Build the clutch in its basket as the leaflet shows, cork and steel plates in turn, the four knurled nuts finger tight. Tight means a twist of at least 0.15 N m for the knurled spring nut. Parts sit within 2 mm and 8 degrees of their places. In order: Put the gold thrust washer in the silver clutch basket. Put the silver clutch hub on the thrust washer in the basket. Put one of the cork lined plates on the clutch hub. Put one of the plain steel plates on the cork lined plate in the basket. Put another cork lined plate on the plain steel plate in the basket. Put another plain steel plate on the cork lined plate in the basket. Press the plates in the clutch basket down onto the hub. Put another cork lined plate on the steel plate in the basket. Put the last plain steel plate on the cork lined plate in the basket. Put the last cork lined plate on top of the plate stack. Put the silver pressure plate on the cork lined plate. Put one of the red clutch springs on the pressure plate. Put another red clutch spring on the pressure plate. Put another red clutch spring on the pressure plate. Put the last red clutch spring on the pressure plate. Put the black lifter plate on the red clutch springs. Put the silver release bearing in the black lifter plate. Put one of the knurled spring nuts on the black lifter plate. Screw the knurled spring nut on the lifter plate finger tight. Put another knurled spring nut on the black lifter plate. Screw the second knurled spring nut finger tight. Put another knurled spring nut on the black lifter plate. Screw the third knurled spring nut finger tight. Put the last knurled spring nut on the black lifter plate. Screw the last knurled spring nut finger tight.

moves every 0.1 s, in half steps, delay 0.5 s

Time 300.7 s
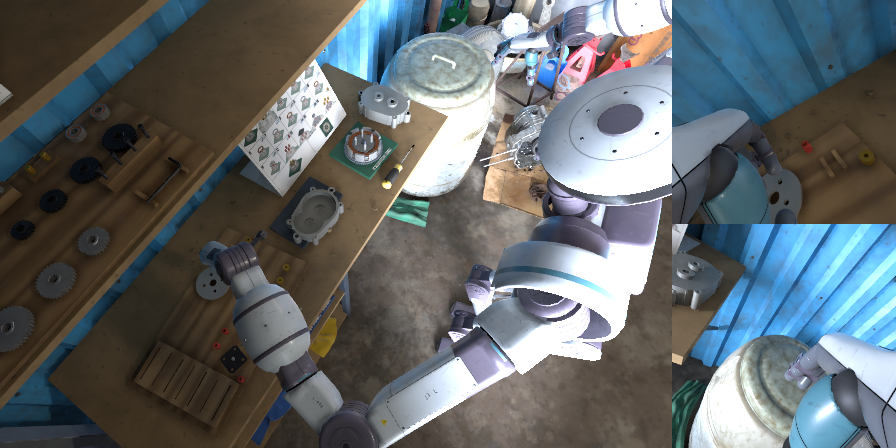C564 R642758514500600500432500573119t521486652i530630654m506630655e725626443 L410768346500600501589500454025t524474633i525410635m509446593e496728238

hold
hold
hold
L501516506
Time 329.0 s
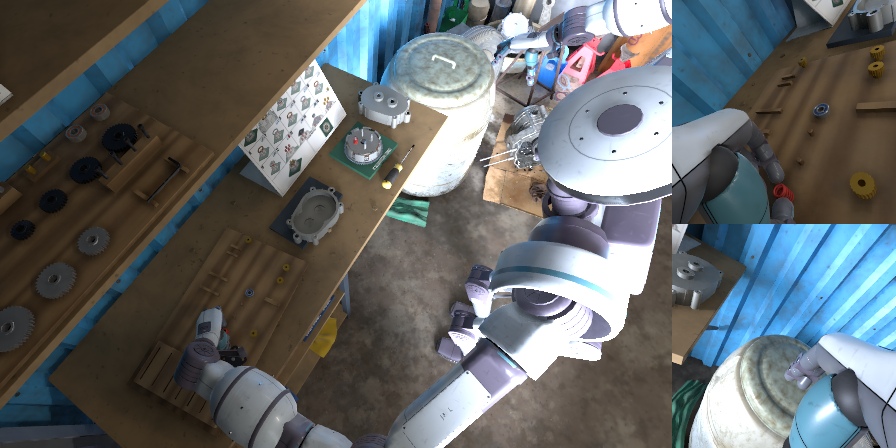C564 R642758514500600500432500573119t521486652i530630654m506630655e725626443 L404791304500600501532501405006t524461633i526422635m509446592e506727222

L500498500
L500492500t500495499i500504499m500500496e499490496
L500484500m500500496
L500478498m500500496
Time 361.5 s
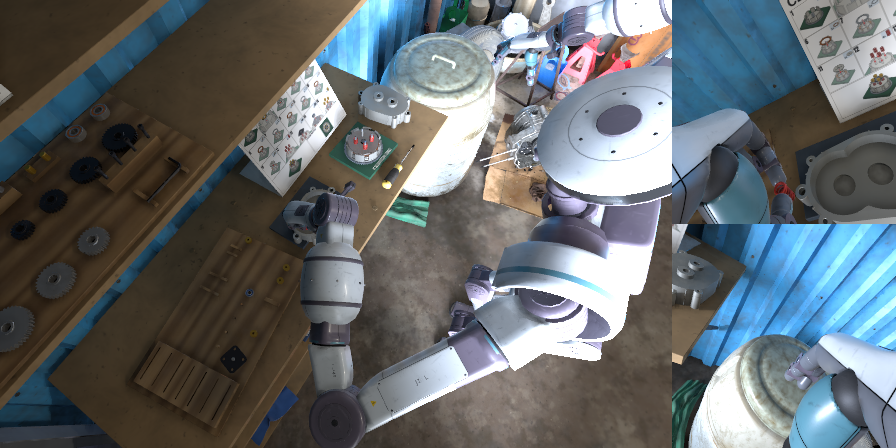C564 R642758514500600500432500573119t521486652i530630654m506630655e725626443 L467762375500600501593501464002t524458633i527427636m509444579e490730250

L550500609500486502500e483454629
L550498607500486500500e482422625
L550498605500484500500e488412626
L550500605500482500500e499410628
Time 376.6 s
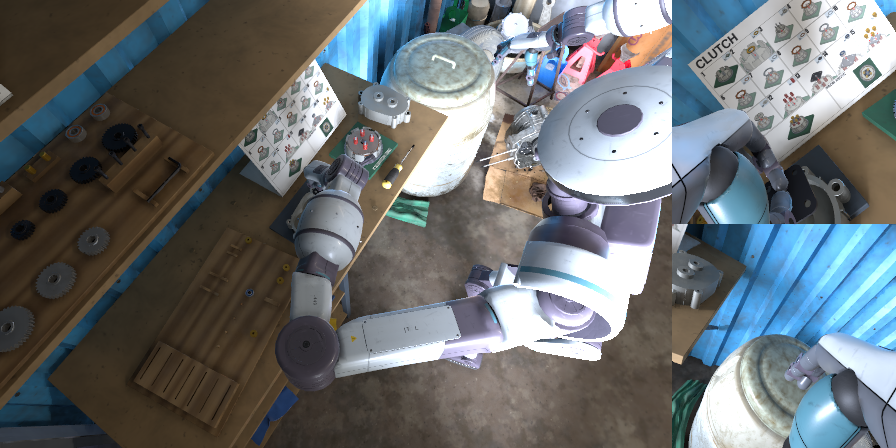C564 R642758514501600500432500573119t521486652i530630654m506630655e725626443 L480764406499600499576500435000t524455633i527432636m509444578e478692276

L557508599500496500500e520510620
L557506599e525508615
L556512597e531512612
L546516585e529516592
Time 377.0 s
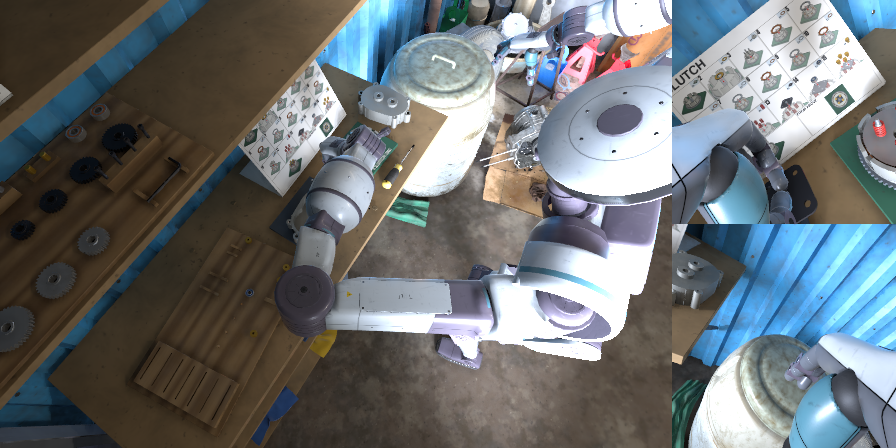C564 R642758514501600500432500573119t521486652i530630654m506630655e725626443 L490763425499600499577500436000t524455633i527432636m509444578e476692301

L536524563e525520569
L521522537e515516540
hold
hold
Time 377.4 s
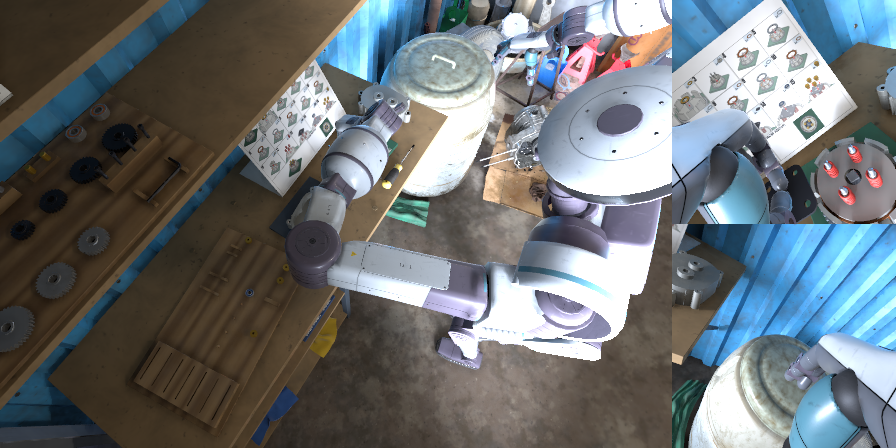C564 R642758514501600500432500573119t521486652i530630654m506630655e725626443 L503765448499600498579500439000t524455633i527432636m509444578e480694326

hold
hold
L500506500502500500500
L500510500
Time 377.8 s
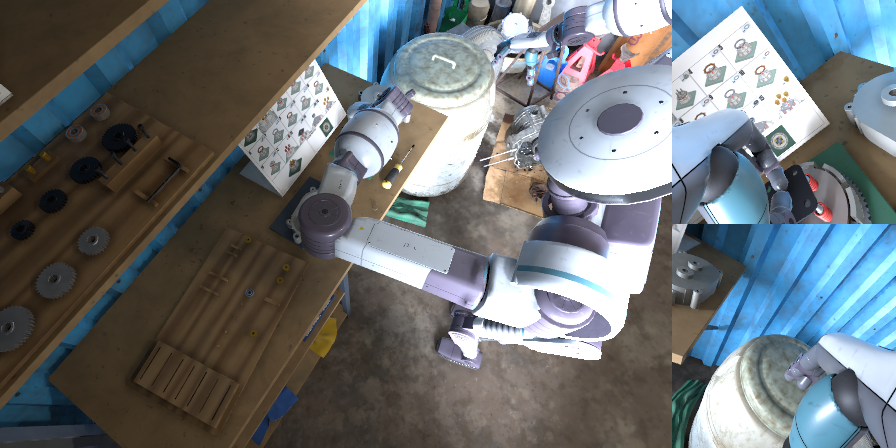C564 R642758514500600500432500573119t521486652i530630654m506630655e725626443 L511769462498600498579500439000t524455633i527432636m509444578e485697342

L498514498502502502500
L498512498
L500510498500500500500
L502506500
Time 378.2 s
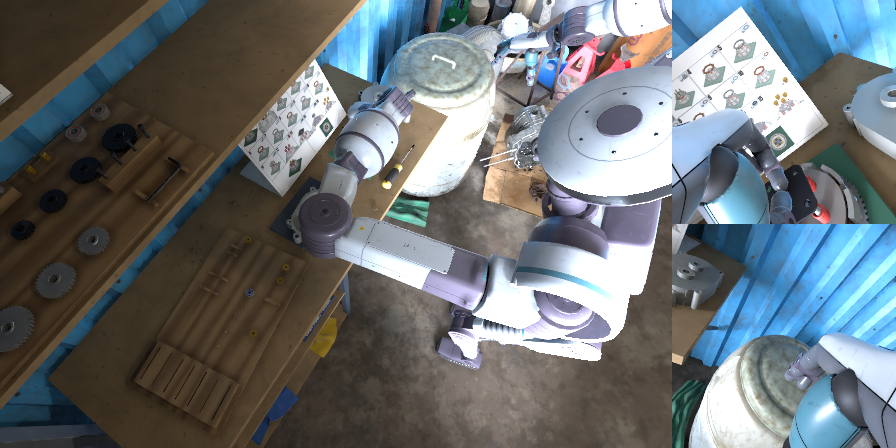C564 R642758514500600500432500573119t521486652i530630654m506630655e725626443 L511769462498600499579501439000t524455633i527432636m509444578e485697342

L500504502
hold
hold
L500500498
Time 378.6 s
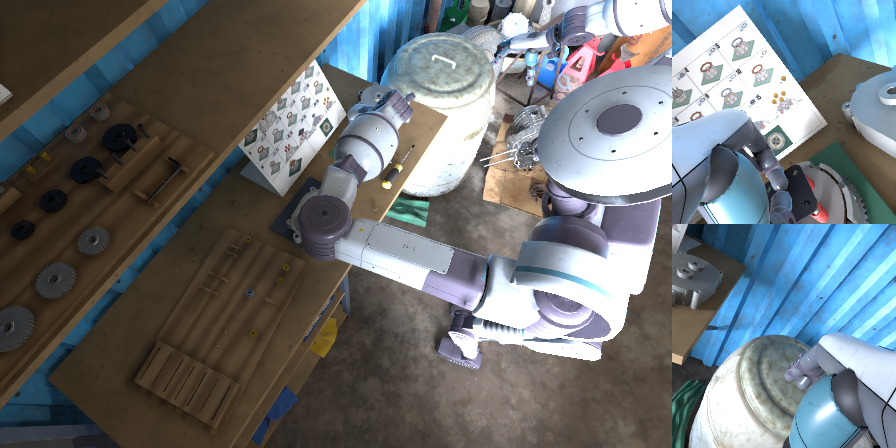C564 R642758514500600500432500573119t521486652i530630654m506630655e725626443 L511772462497600500578502438000t524455633i527432636m509444578e485699341

L502500498
hold
L502500502
L500502502
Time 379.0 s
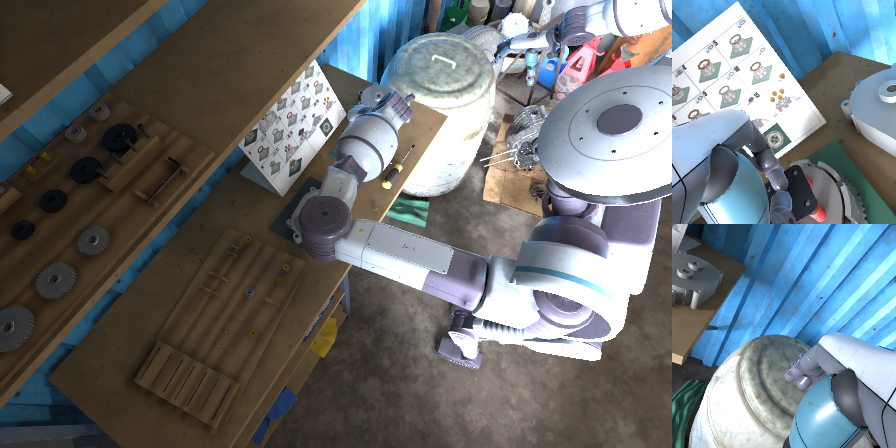C564 R642758514500600500432500573119t521486652i530630654m506630655e725626443 L511773463498600500579502438000t524455633i527432636m509444578e485700341

L500504502
L498506500
L498508498
L498508498
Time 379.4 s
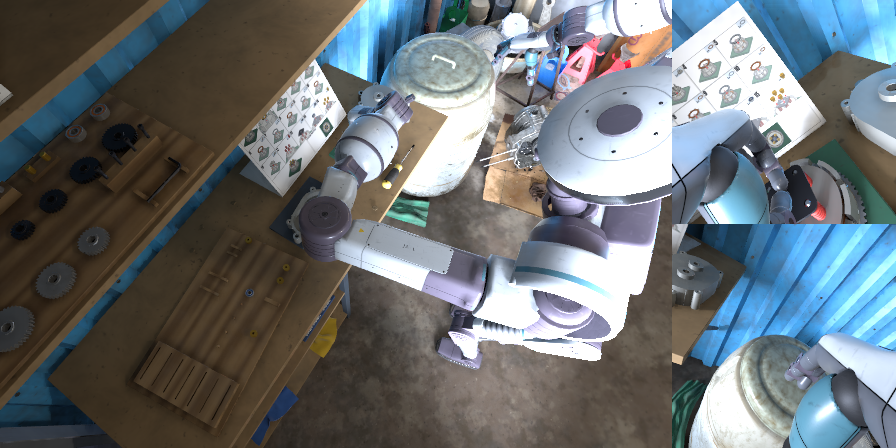C564 R642758514500600500432500573119t521486652i530630654m506630655e725626443 L511773462498600500579502438000t524455633i527432636m509444578e485700341

hold
hold
L504500501
L507500503
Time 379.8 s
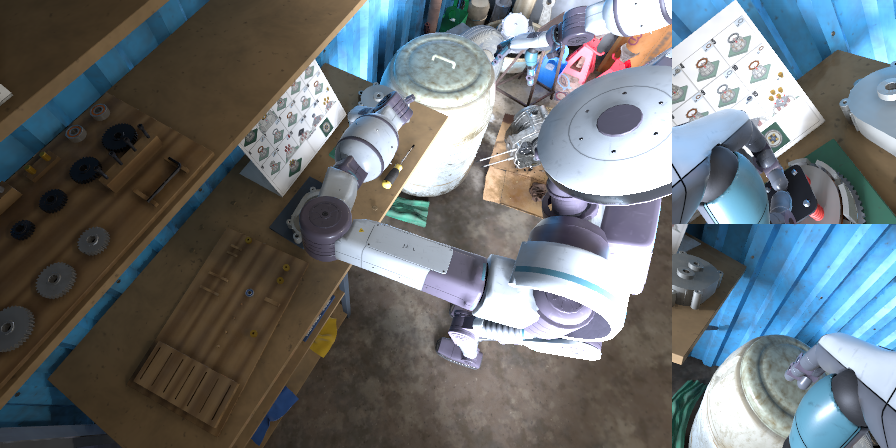C564 R642758514500600500432500573119t521486652i530630654m506630655e725626443 L511774463498600500579502438000t524455633i527432636m509444578e485700341

hold
hold
L500500500
hold
hold
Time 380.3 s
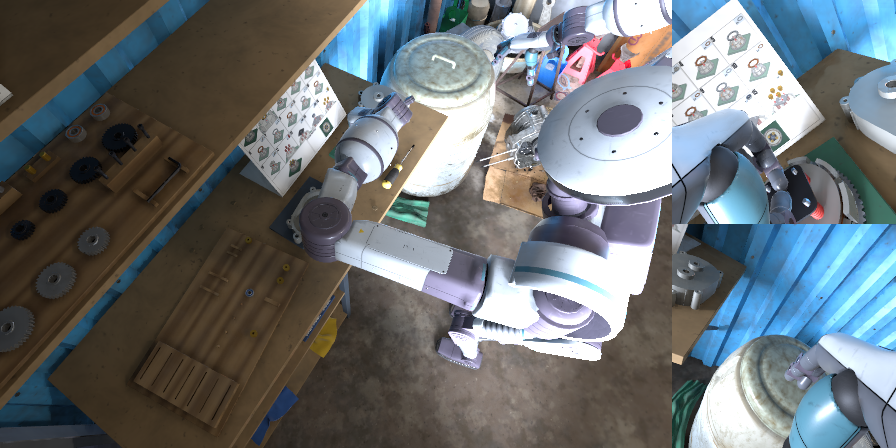C564 R642758514500600500432500573119t521486652i530630654m506630655e725626443 L511775462498600500579502438000t524455633i527432636m509444578e485701341

L498498500
hold
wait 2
Lt501496498i501504498
Lt499500500i500501500
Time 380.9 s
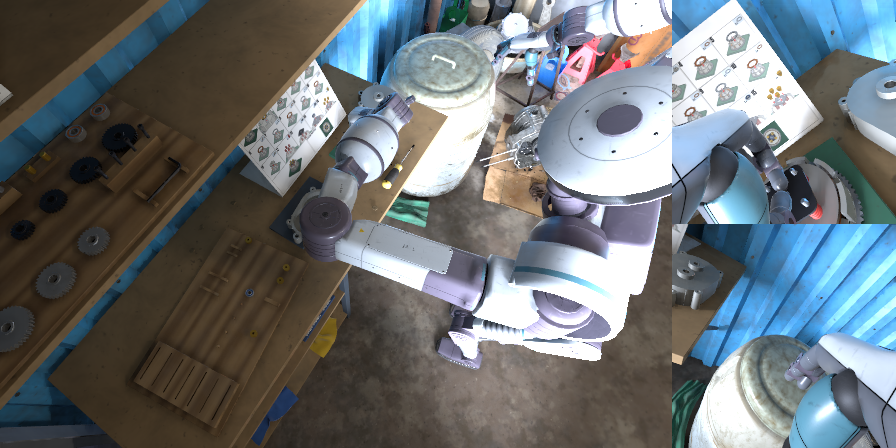C564 R642758514500600500432500573119t521486652i530630654m506630655e725626443 L512775463498600500579502438000t524455633i527432636m509444578e485701342

Lt500501500i500499500
L500500500
Lt500502500i500498500
Lt500504500i499494500m500501505
Lt500504500i499493500m500500507
Lt500502500m500500507
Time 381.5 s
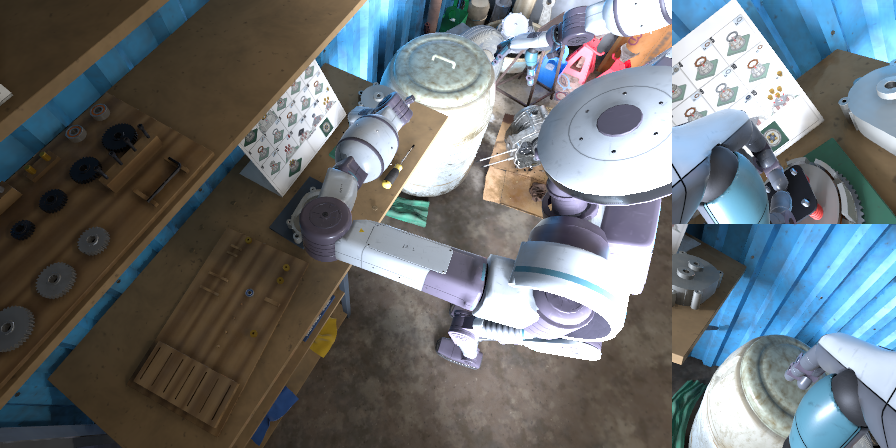C564 R642758514500600500432500573119t521486652i530630654m506630655e725626443 L511775463498600500579502438000t524455633i527432636m509444578e485701341

Li500498500m500500508
Lm500500507
L500490498m500501506e500486500
L500468498
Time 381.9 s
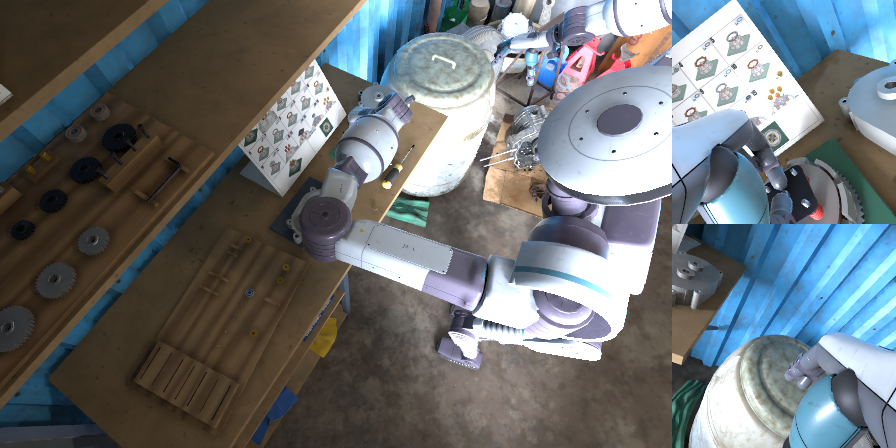C564 R642758514500600500432500573119t521486652i530630654m506630655e725626443 L511775463498600500579502438001t524458633i527428636m509445581e485701341

L487454482
L469460453
L448470424e470476414
L437478410e469478398
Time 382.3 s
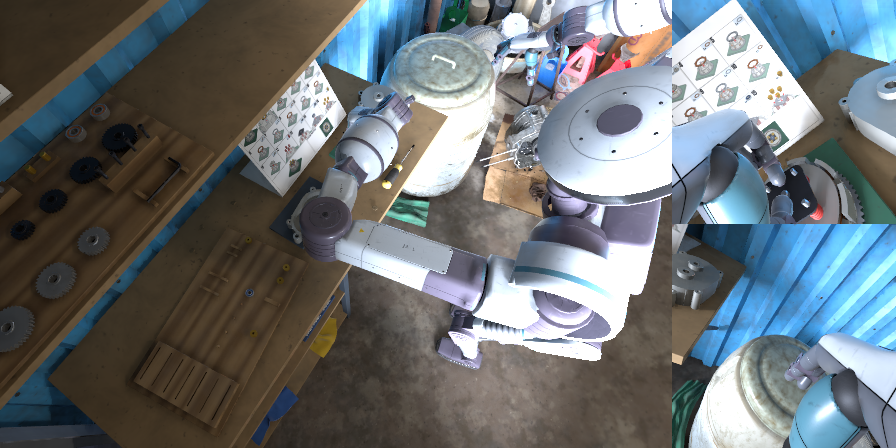C564 R642758514500600500432500573119t521486652i530630654m506630655e725626443 L511775463498600500579502438004t524459633i527424636m509445591e485701341

L434486404500502498500e474484393
L436494406e477492386
L436494406e483492387
L436498406e490496390
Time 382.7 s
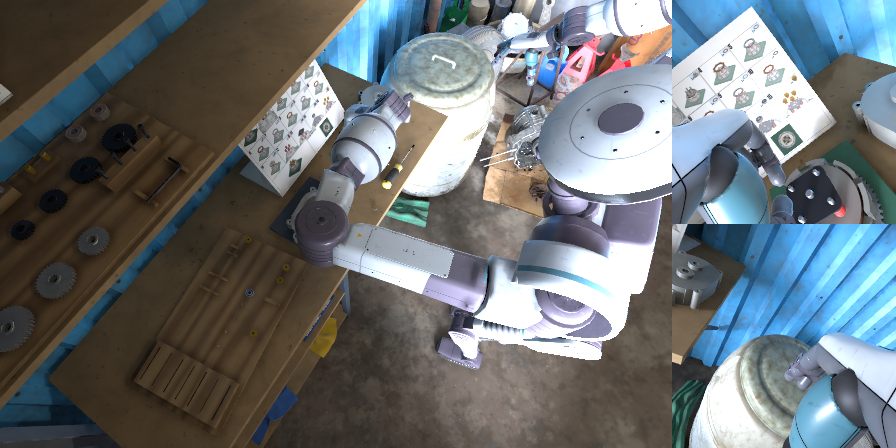C564 R642758515500600500432500573119t521486652i530630654m506630655e725626443 L507767456497600500579502438003t524459633i527425636m509446593e483697336

L434496406498502500500e496494387
Re498498500 L434500404e500496388
L434502404e505498391
L434502406500500498500e510498388
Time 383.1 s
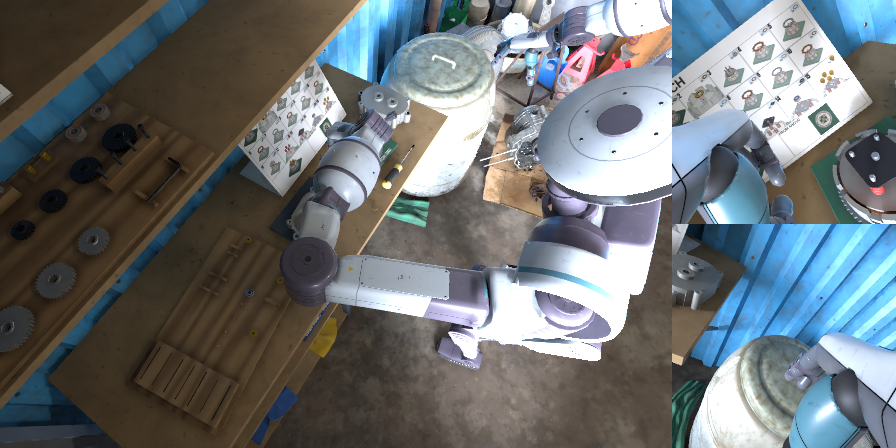C564 R642758514500600500432500573119t521486652i530630654m506630655e725626443 L494764437498600501578502437003t524459633i527425636m509446593e477693314

L434498406e517498391
L436498406e521498392
L438502406e524500398
L436502406500502500500e527500406
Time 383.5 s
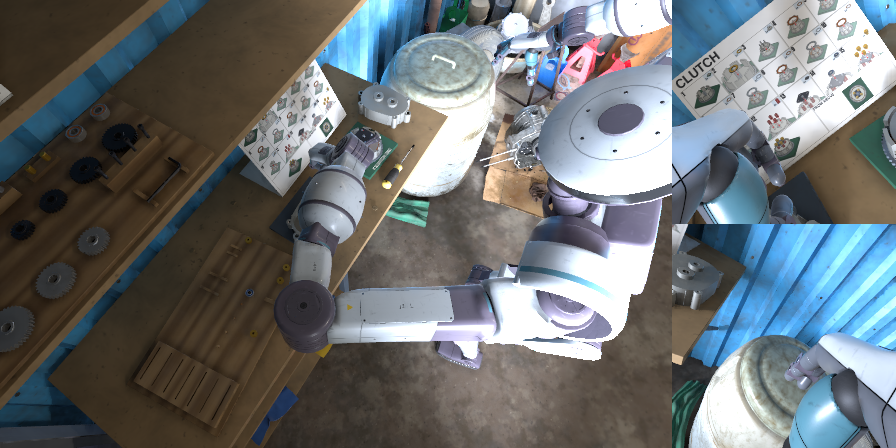C564 R642758514500600500432500573119t521486652i530630654m506630655e726626443 L480764417498600500577502437003t524459633i527425636m509446593e476692291

L434500404e532498407
L432502405e533500415
L434500406500500498500e536500416
L436502406e537502422
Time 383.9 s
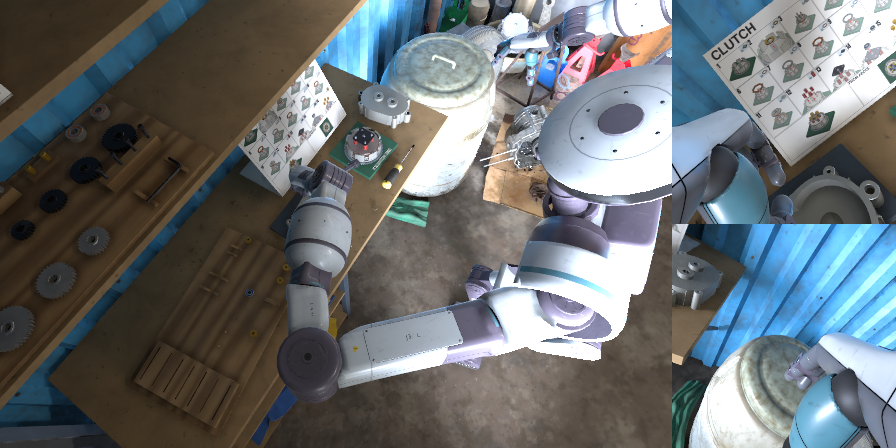C564 R642758514500600500432500573119t521486652i530630654m506630655e726626443 L467764398498600500577501436003t524459633i527425636m509446593e479692268

L436504406e538502428
L434508406500502500500e538504432
L436512406e538506438
L436516406e533508449
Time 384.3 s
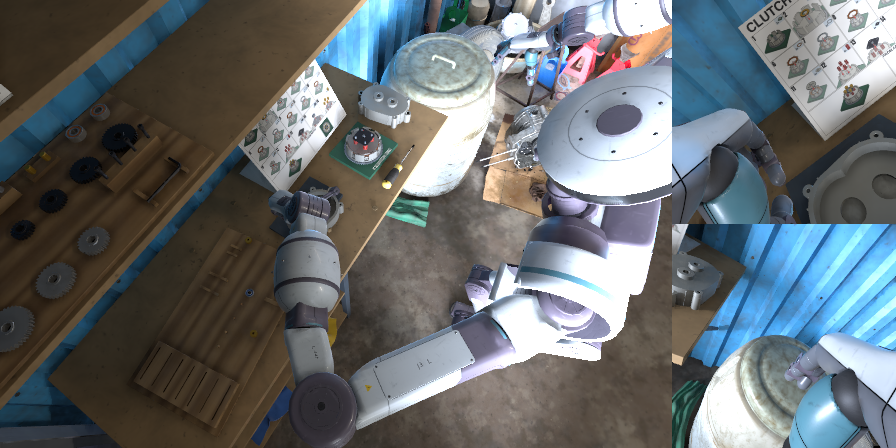C564 R642758514500600500432500573119t521486652i530630654m506630655e725625443 L453764378498600500577502436003t524459633i527425636m509446593e486692249

L436522408e531508456
L437528410e528508462
L439540413500502500500
L445552423
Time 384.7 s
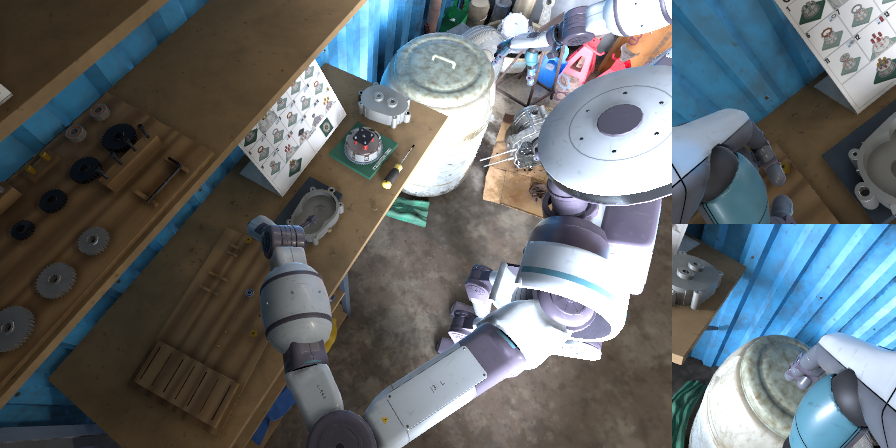C564 R642758514500600500432500573119t521486652i530630654m506630655e725625443 L439765359499600501576501435003t524459633i527425636m509446593e493693234

L461562442
L475558466
L489542486
L497520496
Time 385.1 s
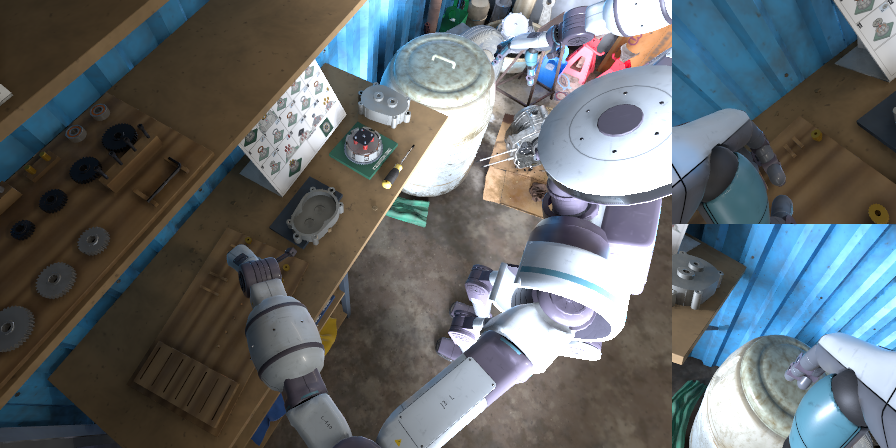C564 R642758514500600500432500573119t521486652i530630654m506630655e725626443 L426770340499600500576501435003t524459633i527425636m509446593e500694224

hold
hold
hold
L501516508t500503500i499497500
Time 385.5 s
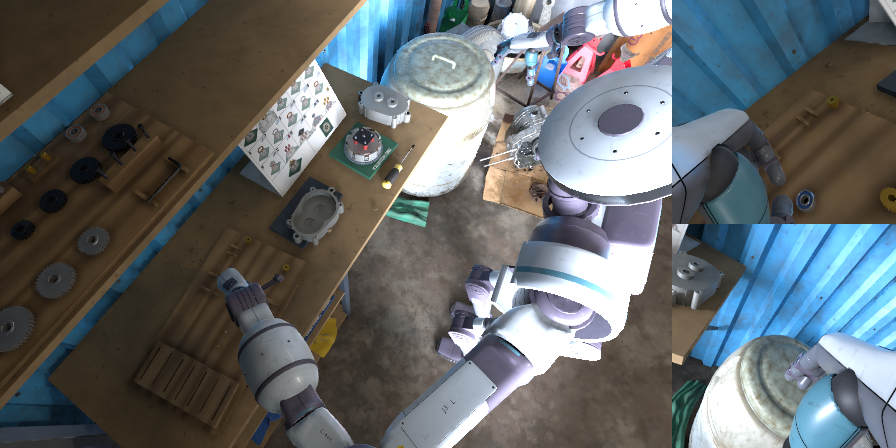C564 R642758514500600500432500573119t521486652i530630654m506630655e726626443 L419782329500600501575501434003t524459633i527425636m509446593e503698220

L503532514t500507500i499493500e488502514
L505538515t501510501i499491499
L504532509t500507501
L503530506t500504500
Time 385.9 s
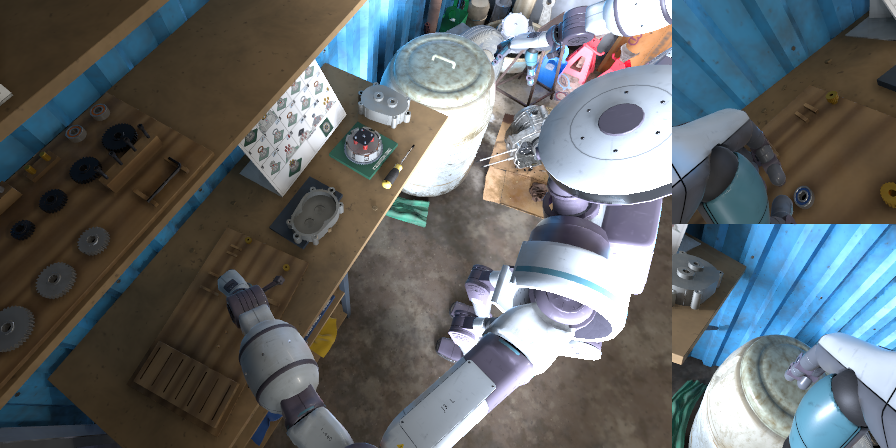C564 R642758514500600500432500573119t521486652i530630654m506630655e726626443 L419783329499600501575501434003t524459633i527425636m509446593e502699221

L500526502t500501499
L500516500
hold
hold
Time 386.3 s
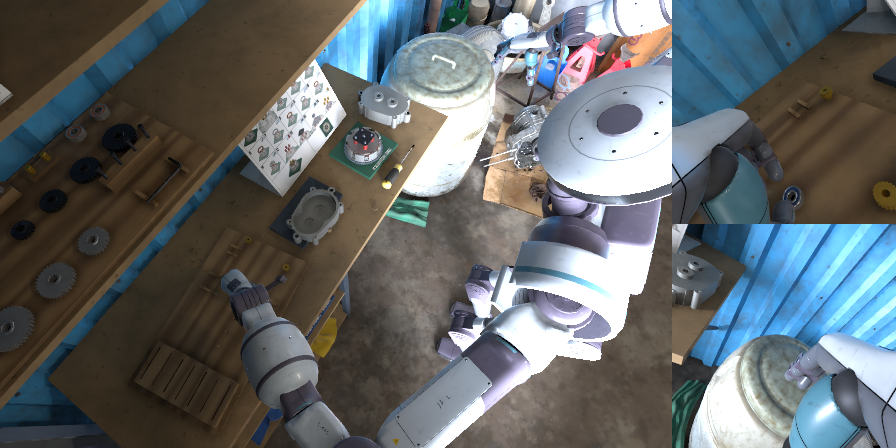C564 R642758514500600500432500573119t521486652i530630654m506630655e725626443 L419789332499600501575501434015t524467634i526417635m509446593e501699223

hold
Lt500497500i500503500
Lt500495500i500504500
Li500504500
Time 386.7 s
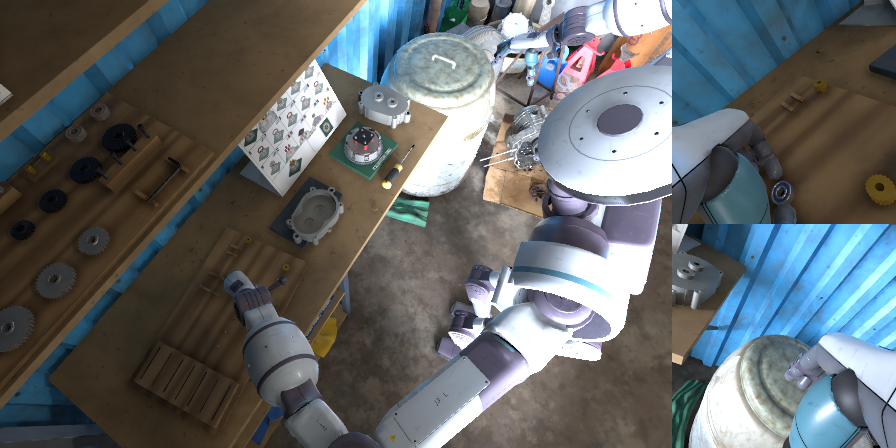C564 R642758514500600500432500573119t521486652i530630654m506630655e725626443 L420793332499600501575501434018t524469633i526415635m509446593e500701224

Li501504500
L500500498i501504500
Lt500499500i501504501
Lt500502500i500501500
Lt500499499i500502499m500500498
Lt500496498i500504497m500501496
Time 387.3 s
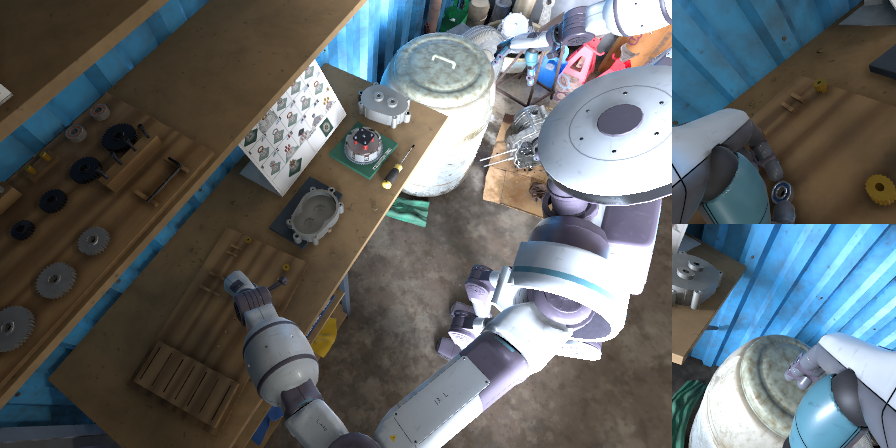C564 R642758514500600500432500573119t521486652i530630654m506630655e725626443 L420793332499600501575501434012t524465633i526419635m509446593e500701224

Lt501494498
L500498500t501493498i501506498m500500496
L500492500t500496499i500503500m500500496
L500486502t500498500i500502500m500500496
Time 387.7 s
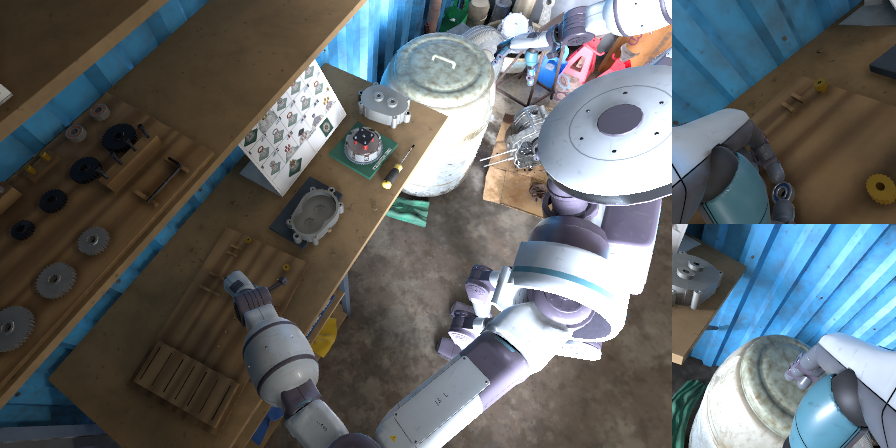C564 R642758514500600500432500573119t521486652i530630654m506630655e725626443 L420793332499600501575501434010t524464633i527422636m509446593e500701224

L500478500i500503499m500500497
L500474500t501496499i501505499m500499498
L500470500t501495498i501505498m500499498
L500476502t501494498i501506498m500499497
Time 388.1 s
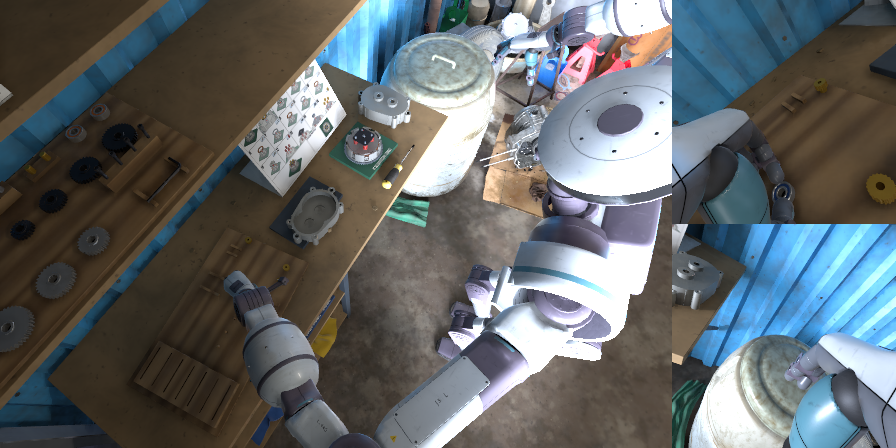C564 R642758514500600500432500573119t521486652i530630654m506630655e725626443 L420793332499600501575501434008t524463632i526423634m509447588e500701224

L500486502i501505498m500499497
Lt500496499i500503499m500499497
L500500500m500500499
hold
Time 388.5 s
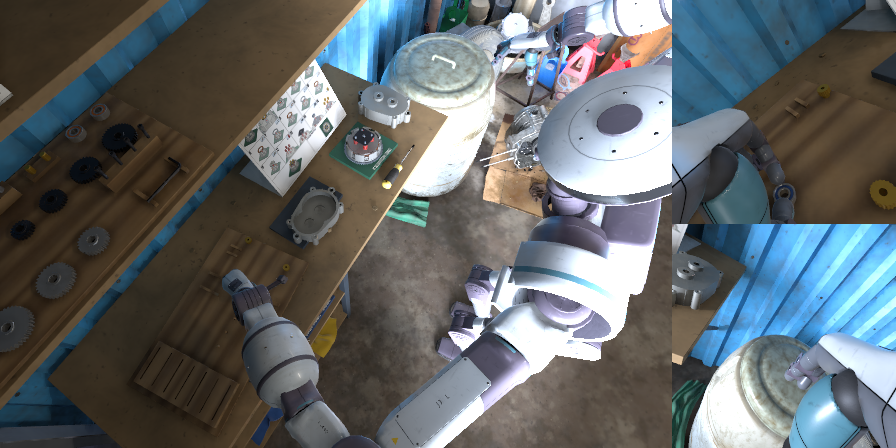C564 R642758514500600500432500573119t521486652i530630654m506630655e725626443 L419789332499600501575501434008t524463633i526423635m509446584e501700223

L500488502m500500501
L503468506
L511446518e500480500
L525432536e496474503
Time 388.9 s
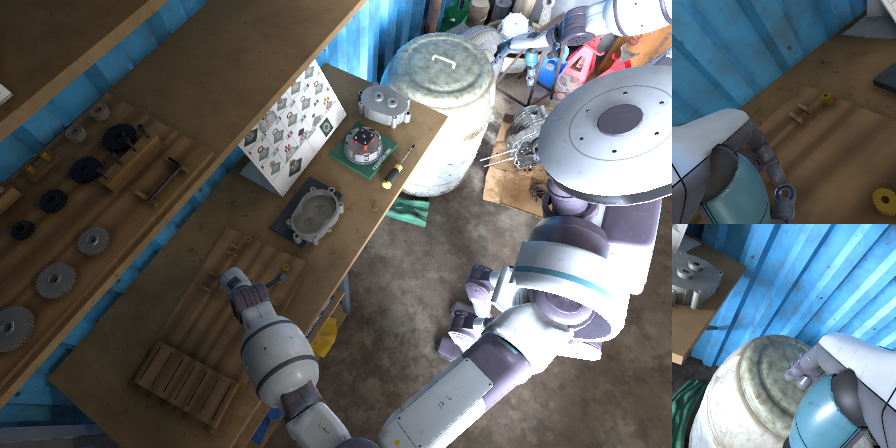C564 R642758514500600500432500573119t521486652i530630654m506630655e725626443 L420786332499600501575501434008t525463633i526423636m509445581e501700222

Re498498498 L541430558i501504498e490476514
L552442572498498498500e484484521
L556450583t500496498i501505498e476484535
L561470589t501495498m500500499e469488544
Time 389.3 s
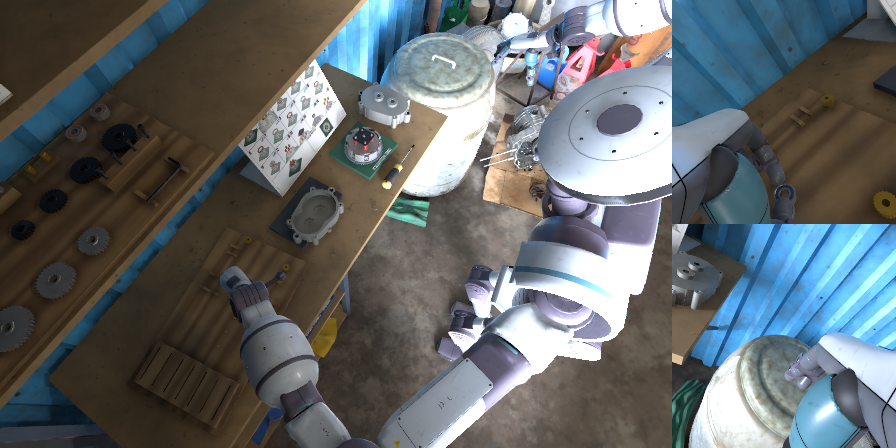C564 R642758514500600500432500573119t521486652i530630654m506630655e725626443 L420783332499600501575501434008t524462633i526423636m509445581e501699222

L564476592500498500500t501494497i501506497m500500498e468488549
L563482590t501493497i501507497e467492553
L563484590e466492559
L564492592e464494568
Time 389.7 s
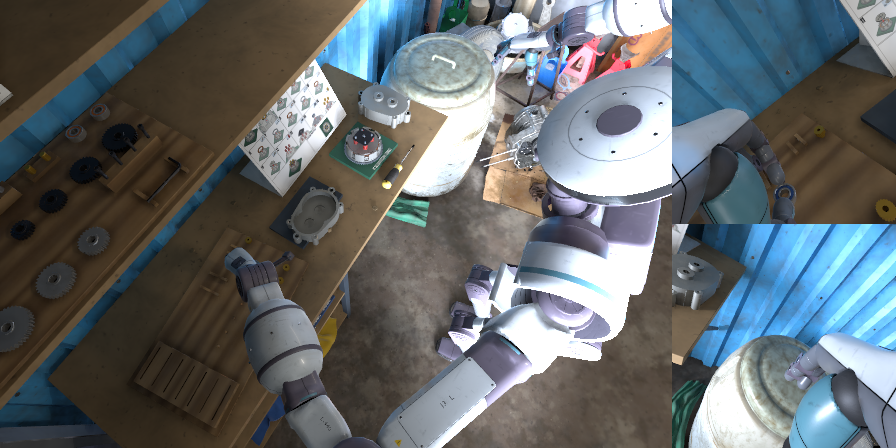C564 R642757514500600500432500573119t521486652i530630654m506630655e725625443 L427769343499600501576501435008t524463634i526423636m509444581e500694224

L564494594e464496570
L564496594e464498580
L564498592500498500500e466498581
L564498592e468496589
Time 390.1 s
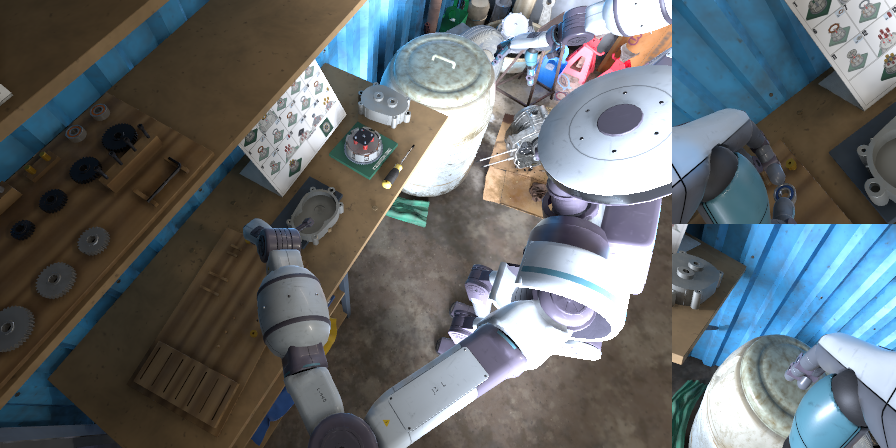C564 R642758514500600500432500573119t521486652i530630654m506630655e725626443 L440764361499600500577501436008t525463633i526424636m509444579e493692234

L566498592e470498593
L566500594e473500596
L564498594e477500598
L564500592500498500500e481500599
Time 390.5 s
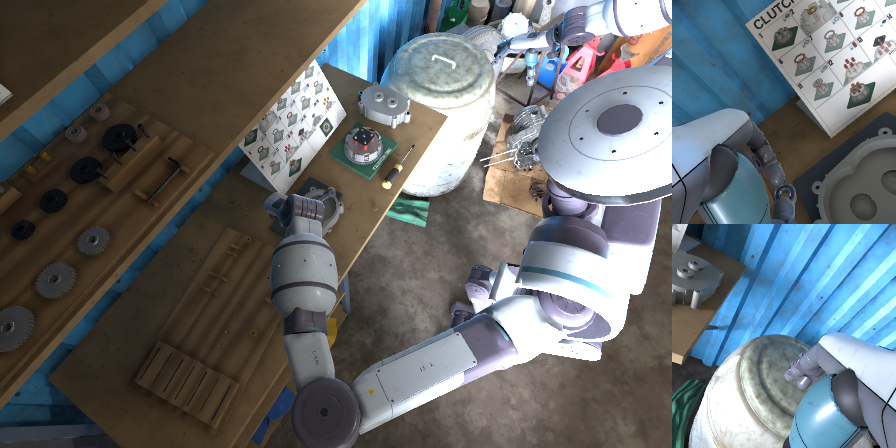C564 R642758514500600500432500573119t521486652i530630654m506630655e725625443 L454762380499600500577500436008t525463633i526424636m509444579e486691248

L566500592e486500602
L566498594e489500608
L564500594e493502609
L564502592500498500500e499502608
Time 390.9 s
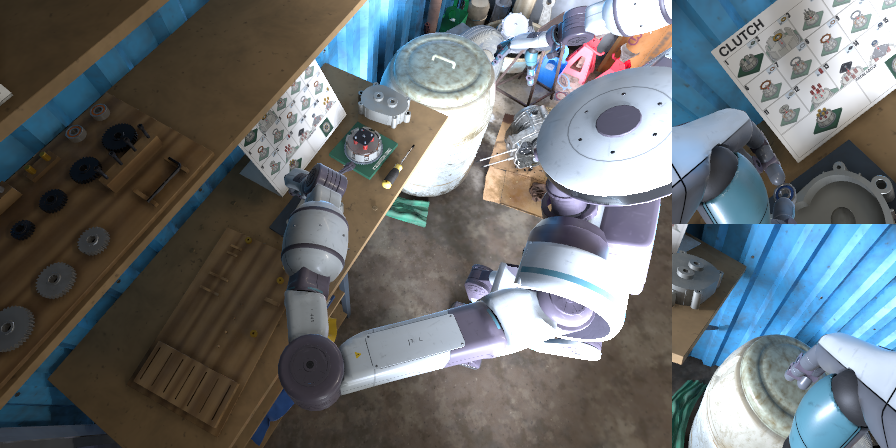C564 R642758514500600500432500573119t521486652i530630654m506630655e724625443 L467762399499600500577500437008t525463633i526424636m509444579e479691267

L564498592e505500607
L566502592e512504612
L566506592e516508609
L564506594502498502500t500495498i501505497m500500499e522506610
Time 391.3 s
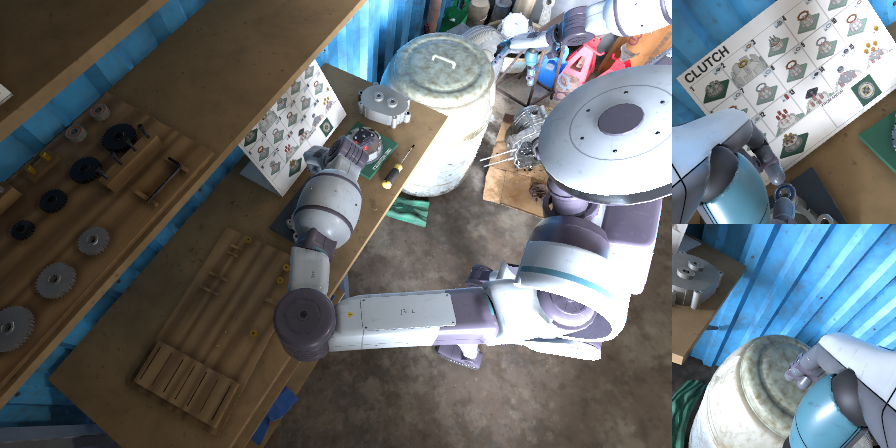C564 R642758514500600500432500573119t521486652i530630654m506630655e725626443 L479762416500600500578500437008t525463633i526424636m509444579e476691289

L563514590t500494498i501506497e525512605
L561514589i501507497e528514599
L549522570t500493497e527518580
L533530545e520520553
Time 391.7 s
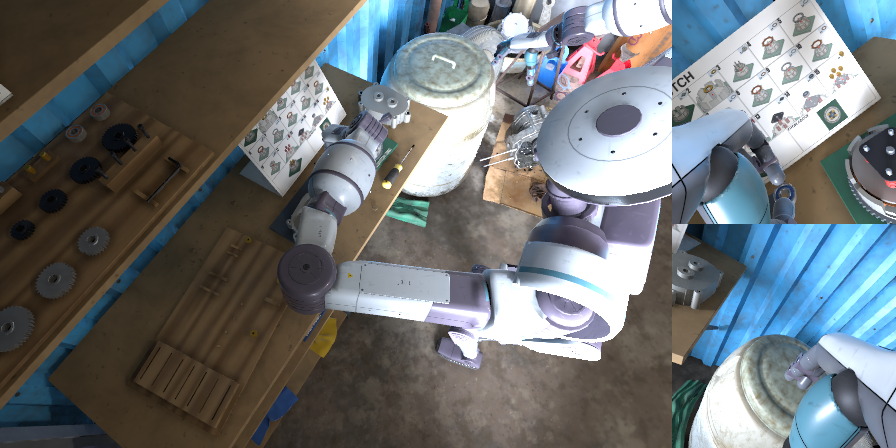C564 R642758514501600500432500573119t521486652i530630654m506630655e725626443 L494762438500600499579500438008t525463633i526424636m509444579e477691312

L514528522
L505518505t500494498i501506497
Lt500496499i501504498
Lm500500501
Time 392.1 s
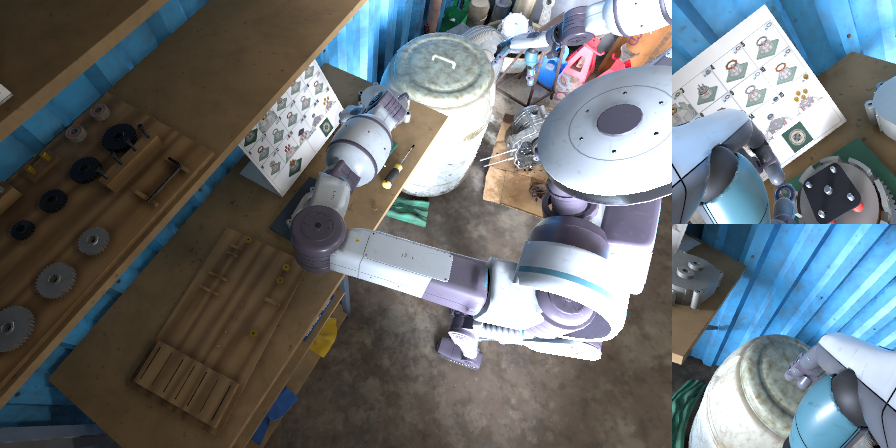C564 R642758514501600500432500573119t521486652i530630654m506630655e725625443 L507765457499600500579500439008t525463634i526424635m509444578e482693334

Lm500500502
L500504500m500500503
L498510500
L498514498
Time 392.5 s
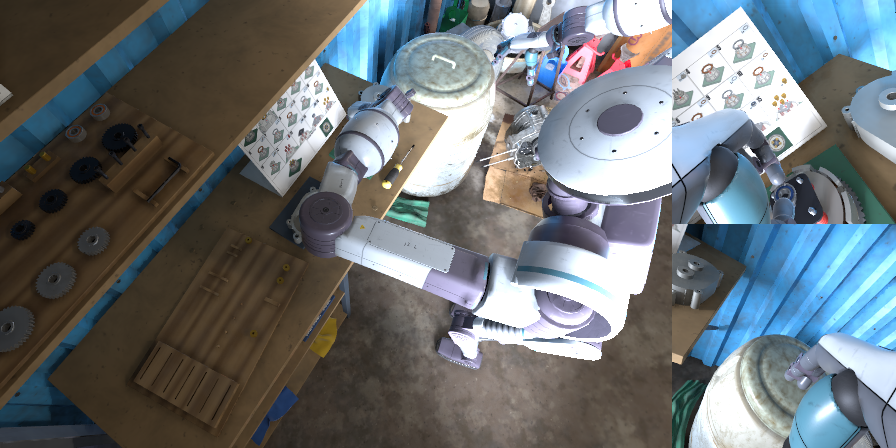C564 R642758514500600500432500573119t521486652i530630654m506630655e725626443 L512770463499600500579501439008t524463634i526424636m509445578e485697342

L498514498
L498514500
L500516500
L502516500
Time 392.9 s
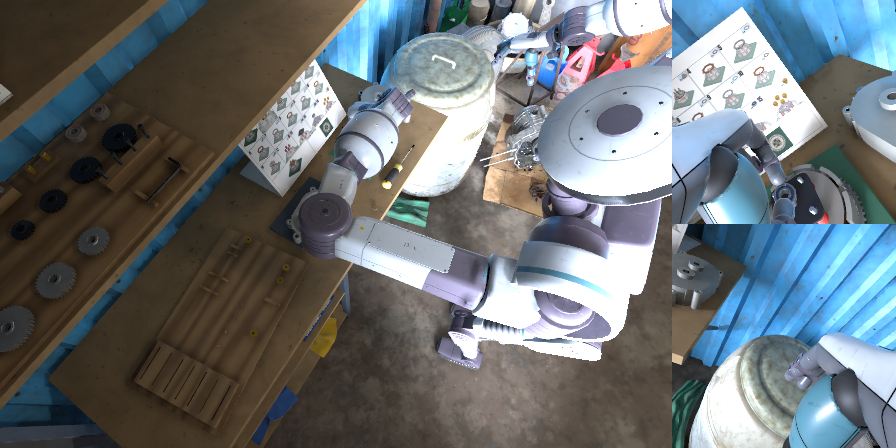C564 R642758514500600500432500573119t521486652i530630654m506630655e725626443 L511770463499600500579501439008t524463634i527424635m509445580e485697341

Lt501496498m500500499
Lt501495499i501506498
L500512502i501507497m500500498
Lt501494499i501508497
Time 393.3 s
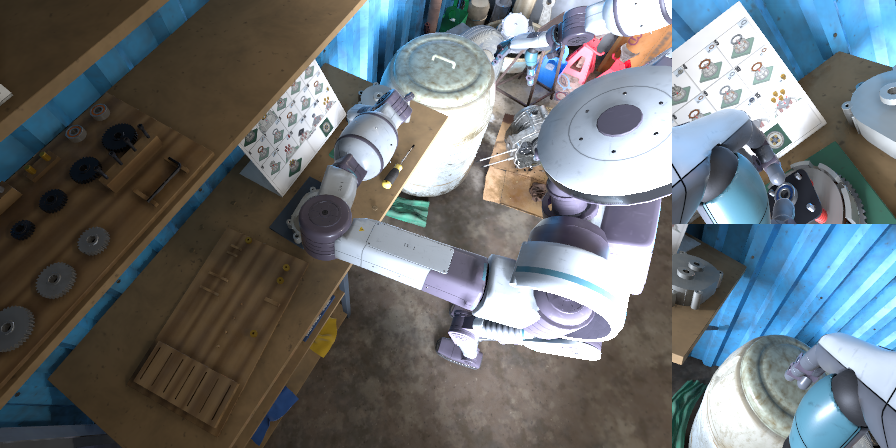C564 R642758514500600500432500573119t521486652i530630654m506630655e725626443 L511772463499600500579501439008t524463634i527424635m509444581e485699341

L500502500t501493498
L500490500t501494498i501506497m500500499
L500482500t501495498i501506497e500484502
L500476500t501498499i501504498e500480502
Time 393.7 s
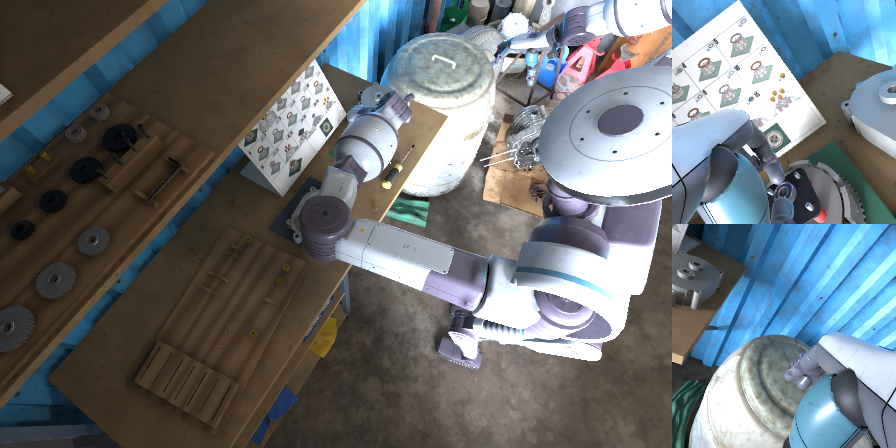C564 R642758514500600500432500573119t521486652i530630654m506630655e725626443 L511773463499600501579501439008t524462633i527423635m509444581e485699341

L502482500m500500501
L500490500t500498500m500500502
hold
hold
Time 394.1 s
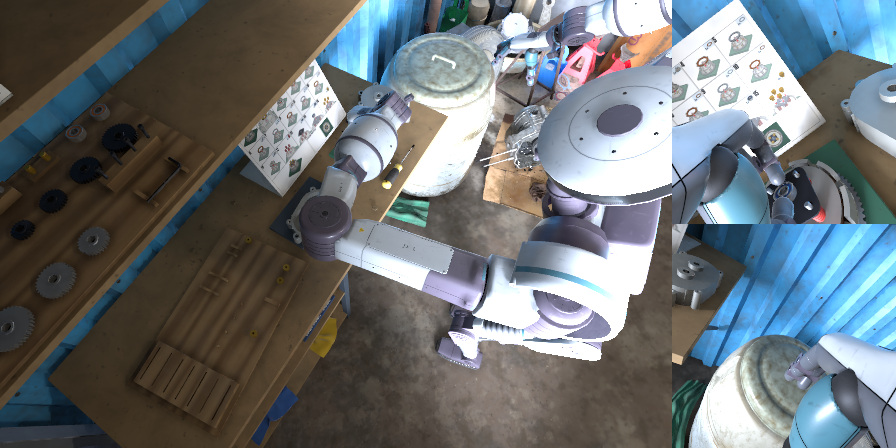C564 R642758514500600500432500573119t521486652i530630654m506630655e725626443 L511773463499600500579501439007t524462633i526424636m509444579e485700341

hold
L502506500
L502512498
L500516498
